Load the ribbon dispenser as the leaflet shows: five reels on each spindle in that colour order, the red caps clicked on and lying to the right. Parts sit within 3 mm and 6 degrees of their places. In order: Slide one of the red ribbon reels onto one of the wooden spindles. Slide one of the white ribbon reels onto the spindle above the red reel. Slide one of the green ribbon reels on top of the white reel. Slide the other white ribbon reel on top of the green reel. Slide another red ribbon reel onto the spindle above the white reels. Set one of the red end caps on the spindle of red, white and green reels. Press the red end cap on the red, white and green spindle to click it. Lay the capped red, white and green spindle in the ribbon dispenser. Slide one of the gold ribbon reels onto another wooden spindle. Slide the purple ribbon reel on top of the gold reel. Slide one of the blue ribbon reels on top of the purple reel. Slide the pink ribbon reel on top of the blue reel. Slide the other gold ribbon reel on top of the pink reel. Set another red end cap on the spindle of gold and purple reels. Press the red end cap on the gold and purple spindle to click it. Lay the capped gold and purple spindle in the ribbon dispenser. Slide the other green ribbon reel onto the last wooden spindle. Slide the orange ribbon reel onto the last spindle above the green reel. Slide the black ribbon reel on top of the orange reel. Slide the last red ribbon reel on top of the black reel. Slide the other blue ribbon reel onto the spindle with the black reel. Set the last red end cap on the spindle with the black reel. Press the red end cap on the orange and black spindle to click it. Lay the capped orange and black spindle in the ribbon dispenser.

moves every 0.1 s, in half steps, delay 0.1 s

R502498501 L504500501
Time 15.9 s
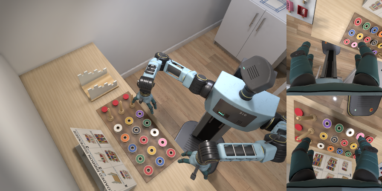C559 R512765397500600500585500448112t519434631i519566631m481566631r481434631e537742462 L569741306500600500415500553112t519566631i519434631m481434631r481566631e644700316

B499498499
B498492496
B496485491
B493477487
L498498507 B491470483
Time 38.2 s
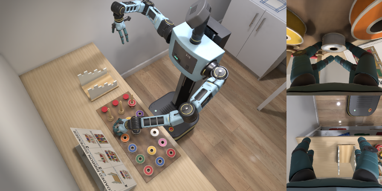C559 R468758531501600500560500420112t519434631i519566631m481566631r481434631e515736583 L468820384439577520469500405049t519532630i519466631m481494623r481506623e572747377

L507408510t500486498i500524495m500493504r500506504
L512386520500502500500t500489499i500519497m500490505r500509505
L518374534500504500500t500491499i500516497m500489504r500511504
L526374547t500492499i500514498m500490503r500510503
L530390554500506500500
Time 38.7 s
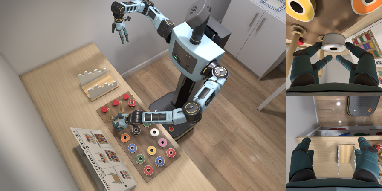C559 R468758531501600500560500420112t519434631i519566631m481566631r481434631e515736583 L469803386439577520469500405050t519532631i519466631m481486628r481514628e575735372

L530408556t500490499i500517497m500499500r500501500
L527432551t500486498i500523495m500507498r500494498
L524448547502504499500t500483496i500527493m500511496r500489496
L528450555m500510496
L536448571502504499500i500525494m500504498r500495498
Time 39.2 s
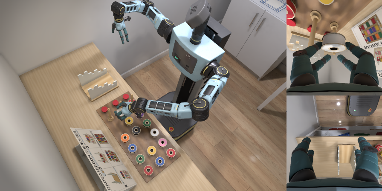C559 R468758531501600500560500420112t519434631i519566631m481566631r481434631e515736583 L474786396439577521467499406050t519532631i519466631m481483629r481516628e580721369

L546446591500504500500t500487498i500522495m500497501r500502501e510440507
L553452608500504500500t500490499i500518497m500493503r500507503e506432515
L557462615t500491499i500516497m500491503r500509503e500432523
L557476615501504498500t500492499i500514498m500492503r500508503
L550488598t500491498i500515497m500495501r500505501
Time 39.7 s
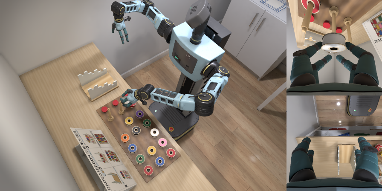C559 R468758531501600500560500420112t519434631i519566631m481566631r481434631e515736583 L483775415439576522465499406051t519533631i519466631m481485628r481515628e582709371

L540496576t500488498i500520496m500502499r500498499
L526500547t500486497i500523495m500507498r500494498
Lt500483497i500526494m500510497r500490497
hold
Lt500485497i500524494m500503499r500497499
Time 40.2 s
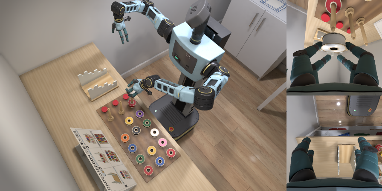C559 R468758531501600500560500420112t519434631i519566631m481566631r481434631e514736582 L490774429440577523464500407050t519532631i519466631m481486628r481514628e580703374

Lt500487498i500521496m500497501r500503501
Lt500490498i500517497m500492502r500508502
Lt500492499i500514498m500490503r500510503
Lt500493499i500513498m500491502r500509502
Lt500491499i500515497m500497501r500503501
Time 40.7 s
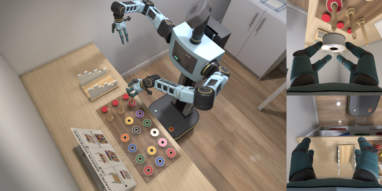C559 R468758531500600500560500420112t519434631i519566631m481566631r481434631e515736583 L490774430441577523463500407050t519533631i519466631m481484628r481516628e580703375

Lt500487498i500521496m500505499r500495499
Lt500482496i500528493m500513496r500487496
Lt500481496i500530492m500514495r500486495
L504508501t500483496i500527493m500508497r500493497
L504526501501500502500t500486498i500523495m500498501r500502501
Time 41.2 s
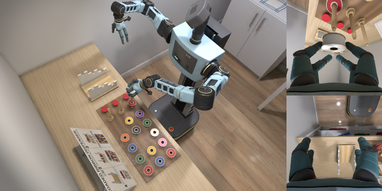C559 R468758531500600500560500420112t519434631i519566631m481566631r481434631e515736583 L490774430441577523463500407050t519532631i519466631m481489627r481510627e580703375

L504540501t500489498i500518496m500491503r500509503
L504546499t500491499i500514498m500488504r500512504
L504548499t500493499i500512498m500489503r500511503e485522500
L504548499t500492499e485524500
L504556501t500489499i500518497m500501500r500499500e485532498
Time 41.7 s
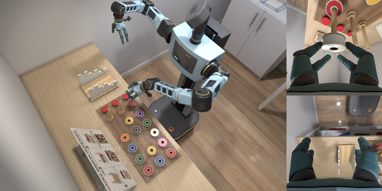C559 R468758531500600500560500420112t519434631i519566631m481566631r481434631e515736583 L490781430440576524464500407051t519533631i519466631m481482629r481518629e578707374

L504572499t500485497i500524494m500509497r500491497e482546497
L504588499t500481496i500529492m500514495r500485495e480564495
L504598499t500482496m500511496r500489496e483588492
L504596501t500484497i500525494m500503499r500497499e491592490
L504584501t500488498i500520496m500494502r500506502
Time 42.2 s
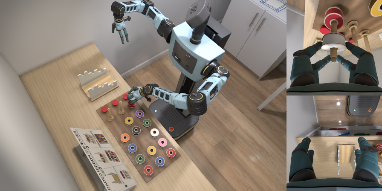C559 R468758531500600500560500420112t519434631i519566631m481566631r481434631e515735583 L490796430440577524463500407050t519532631i519466631m481490626r481509626e575717373

L504558499t500491498i500516497m500490503r500511503
L504532499t500492499i500513498m500488504r500512504
Lt500493499i500512498m500491503r500509503
Lt500490499i500516497m500498501r500501501
Lt500485497i500523495m500507497r500492497
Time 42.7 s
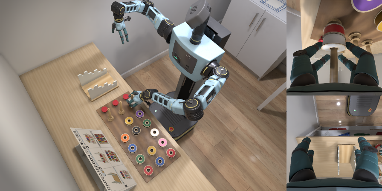C559 R468758531500600500560500420112t519434631i519566631m481566631r481434631e515736582 L490808430440576524463500407051t519533631i519466631m481480629r481519629e574729373

Lt500482496i500528493m500513495r500487495
Lt500486497i500521495m500509497r500492497
Lt500496500i500507499m500498501r500502501
Lt500502500i500499500m500490503r500510503
Lt500504500i500497500m500487503r500512503
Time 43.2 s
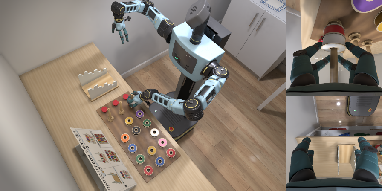C559 R468758531501600500560500420112t519434631i519566631m481566631r481434631e514736583 L490808430440576524463500407050t519532631i519466631m481489627r481511626e574729373

Lt500505500i500495500m500489502r500511502
Lt500514500i500486500m500476502r500524502
Lt500512500i500488500m500479502r500522502
Lt500505500i500495500m500482501r500518501
hold
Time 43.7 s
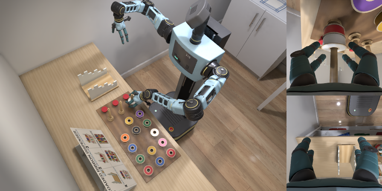C559 R468758531501600500560500420112t519434631i519566631m481566631r481434631e514736583 L490808430440576524463500407074t519545632i519455631m481465631r481534631e574729373

Li500503500r500504500
hold
hold
L506496498r500501500
L528492488500498500500
L555486472500496500500
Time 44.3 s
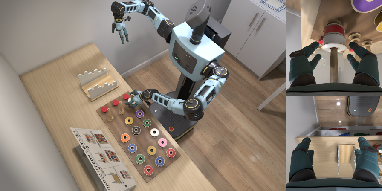C559 R468758531501600500560500420112t519434631i519566631m481566631r481434631e514736582 L490808429440576524463500407072t519544631i519456631m481456631r481543631e574729373

L577480447500492500500e583506448
L585478426500490500500e603504444
L574484423500488500500e597494454
L554490427500490500500e575492471
L539498431500490500500e562490478
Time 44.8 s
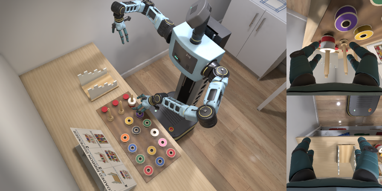C559 R468758531500600500560500420112t519434631i519566631m481566631r481434631e515736583 L505805417438576520469500405072t519544631i519456631m481456631r481543631e590729363

L533506426499488498500e558494484
L542520413499488498500e570508483
L550536405500490500500e583520483
L551544413500494500500
L544542434500496500500
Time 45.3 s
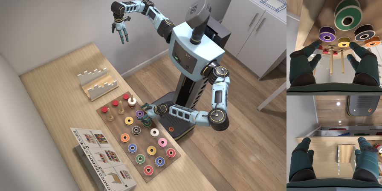C559 R468758531501600500560500420112t519434631i519566631m481566631r481434631e515736583 L512808401437576515476500403072t519544631i519456631m481456631r481544631e604729359

L529528461
hold
hold
hold
hold
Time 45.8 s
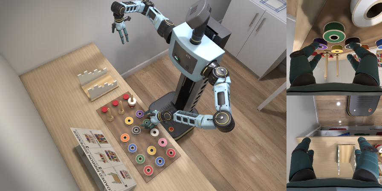C559 R468758531500600500560500420112t519434631i519566631m481566631r481434631e514736582 L517813394437577514478500403072t519544631i519456631m481456631r481544631e612732358

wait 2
L501516502
L501532502
L501542502
L502540499e499538504
L502526499
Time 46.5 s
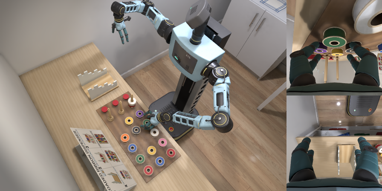C559 R468758531500600500560500420112t519434631i519566631m481566631r481434631e514736582 L517817394438577515477500403072t519544631i519456631m481456631r481544631e610735359

L504514499
hold
hold
hold
Lt500495500i500505500m500506500r500494500
Lt500489500i500511500m500512500r500488500
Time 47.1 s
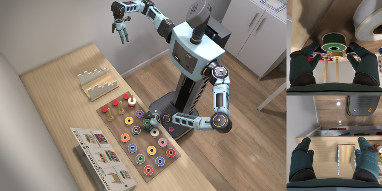C559 R468758531500600500560500420112t519434631i519566631m481566631r481434631e515735583 L517820394438577514478500403072t519544631i519456631m481456631r481543631e611738359

Lt500489500i500511500m500512500r500488500
Lt500489500i500511500m500512500r500489500
Lt500497499i500504499m500505499r500495499
Lt500490498i500516497m500515497r500485497
Lt500482495i500529492m500525492r500475492
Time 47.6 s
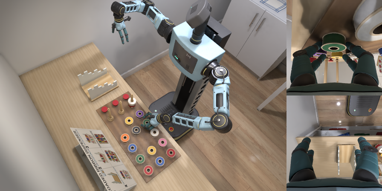C559 R468758531500600500560500420112t519434631i519566631m481566631r481434631e515735583 L517820394437577514478500403053t519534631i519465631m481470631r481530631e611738359

Lt500478494i500534489m500529490r500471490
L502494501m500520492r500480492
L499472504500502500500t500477494i500534489m500511496r500489496
L494444510t500482497i500528493m500499502r500501502
L484414523500504500500t500486498i500522496m500494504r500506504e493452496
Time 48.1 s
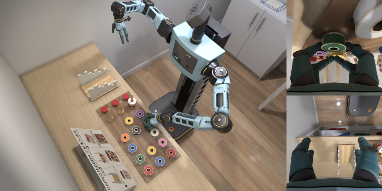C559 R468758531500600500560500420112t519434631i519566631m481566631r481434631e515735583 L516818394438577515477500403049t519531630i519466631m481494624r481506624e611738359

L473396539500506500500t500489499i500518497m500490504r500510504e481444497
L463390554500510500500t500492499i500514498m500488504r500511504e464438504
L455392562500510500500t500493499i500512498m500489503r500511503
L456408560500510500500t500494499i500511499m500491502r500509502
L463426552500508500500t500492499i500514498m500497501r500503501
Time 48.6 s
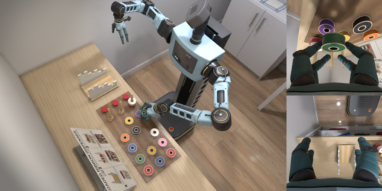C559 R468758531500600500560500420112t519434631i519566631m481566631r481434631e515735583 L510798403438577517473500404050t519532631i519465631m481482629r481518629e607727359

L471442543t500489498i500519497m500504499r500496499
L472448541501506502500t500484497i500526494m500512496r500488496e462472513
L465442551501506502500t500483496i500528493m500513495r500487495e451468518
L454432565501510502500t500484497i500525494m500508497r500492497e439462525
L445426578t500486497i500522495m500500501r500500501e426462533
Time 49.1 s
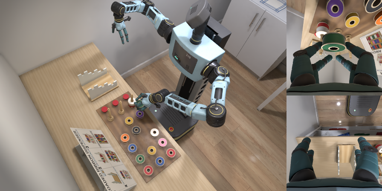C559 R468758531500600500560500420112t519434631i519566631m481566631r481434631e515736583 L502785413439577520468500405049t519532631i519466631m481489626r481511626e598721361

L440430583500508500500t500489499i500517497m500493503r500507503e423466538
L446450575500506500500t500492499i500514498m500490504r500510504e428476539
L457470562t500493499i500512498m500490502r500510502e443486533
L475486538t500494499i500510499m500491502r500509502
Lt500493499i500511499m500496501r500504501
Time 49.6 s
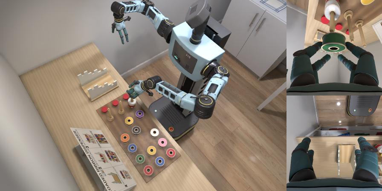C559 R468758532501600500560500420112t519434631i519566631m481566631r481434631e515736583 L491774428441577523464500407050t519532631i519466631m481481629r481519629e583714369

L500496506t500489498i500517497m500503499r500497499
Lt500485497i500524495m500511497r500489497
Lt500482495i500529492m500515494r500485494
Lt500483496i500528493m500511496r500489496
Lt500486497i500524494m500503499r500497499
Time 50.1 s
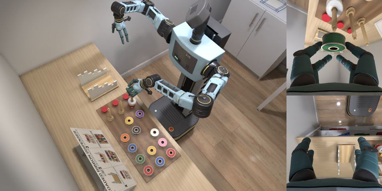C559 R468758531500600500560500420112t519434631i519566631m481566631r481434631e515736583 L490774430440577523464500407049t519531631i519466632m481489627r481511627e581714370

Lt500489498i500519496m500494502r500506502
Lt500492499i500515497m500490504r500510504
Lt500494500i500513498m500489504r500511504
Li500512498m500491503r500509503
Lt500492499i500514498m500497501r500503501
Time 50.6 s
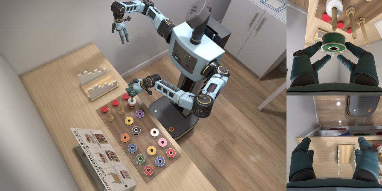C559 R468758531500600500560500420112t519434631i519566631m481566631r481434631e515736583 L490774430440577523464500407051t519532631i519466632m481482629r481518629e581714370

L501510498502500499500t500488497i500519496m500504498r500496498
L501528496t500486497i500522495m500508497r500492497
L503544495504500499500t500486497i500523495m500508497r500492497
L503550497i500522495m500505499r500495499
L503550497t500488498i500520496m500501500r500499500
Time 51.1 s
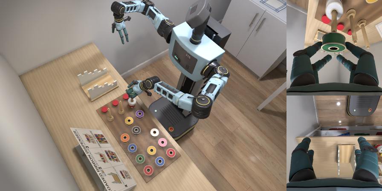C559 R468758531500600500560500420112t519434631i519566631m481566631r481434631e515736583 L490778429441577524464501407050t519532631i519466631m481487627r481513627e580716370

L504552499t500489498i500518496m500497501r500503501
L504564499t500491499i500515497m500494502r500506502e487532504
L504584501t500493499i500513498m500493502r500507502e485544504
L504592501m500494502r500506502e483546507
L504584501t500491498i500516497m500499500r500501500
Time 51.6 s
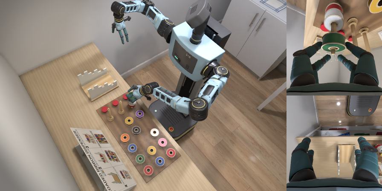C559 R468758531500600500560500420112t519434631i519566631m481566631r481434631e515735583 L490792429441577525464502407050t519532631i519466631m481482629r481518629e579723370

L504562499t500488498i500519496m500504499r500496499
L504534499t500486498i500522495m500507498r500493498
Li500523495m500507498r500493498
Lt500487498i500521496m500504499r500496499
Lt500489498i500519496m500499500r500501500
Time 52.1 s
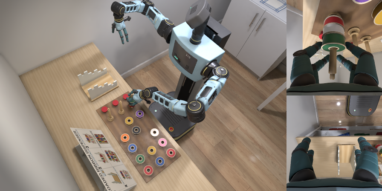C559 R468758531500600500560500420112t519434631i519566631m481566631r481434631e515736583 L490802429441577525464502407050t519532631i519466631m481487628r481513628e577730371

L502500499t500491499i500515498m500494502r500506502
Lt500494499i500510498
Lt500498500i500504500m500499500r500501500
Lt500501500i500499500m500503499r500497499
Lt500503500i500497500m500501499r500499499
Lt500505500i500495500m500498500r500502500
Lt500516499i500484499m500476502r500524502
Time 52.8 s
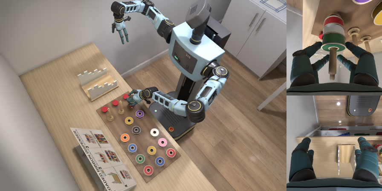C559 R468758531500600500560500420112t519434631i519566631m481566631r481434631e514736583 L490802429441577524464502407054t519534631i519463631m481485628r481515628e577730371

Lt500513500i500487500m500474503r500526503
Lt500506500i500494500m500477502r500523502
Lt500499500i500503500m500487501r500513501
Lt500497500r500507500
Lm500497500
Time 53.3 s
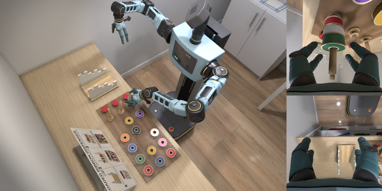C559 R468758531500600500560500420112t519434631i519566631m481566631r481434631e514736583 L490802429441577524464502407077t519546631i519452631m481460631r481540631e577730371

Lm500498500
L508496498
L528492488
L555490474500496500500
L582488452500494500500e577490458
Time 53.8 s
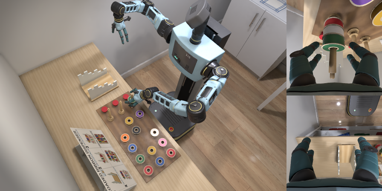C559 R468758532501600500560500420112t519434631i519566631m481566631r481434631e515736583 L492802428441577524464502407072t519544631i519456631m481456631r481544631e578730370

L600488433500492500500e599488454
L599494414498488501500e614486454
L590500406498484501500
L568504415500484500500
L548508426499486498500
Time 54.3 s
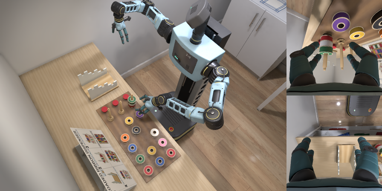C559 R468758531501600500560500420112t519434631i519566631m481566631r481434631e515736583 L510800413438576519471501404072t519544631i519456631m481456631r481544631e598728361

L535512432499488498500
L532514429498488499500e555500495
L540522414498486501500e565502494
L551530399498484501500e576506497
L561540392500486500500e588516502
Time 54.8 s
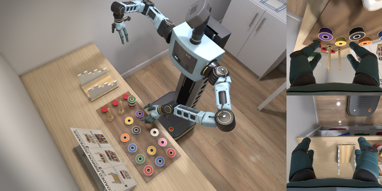C559 R468758531501600500560500420112t519434631i519566631m481566631r481434631e515736583 L517803397437577513480500402072t519544631i519456631m481456631r481544631e612729358

L564546395e587524507
L558544411500494500500
L548536433
L530522460
L516510481
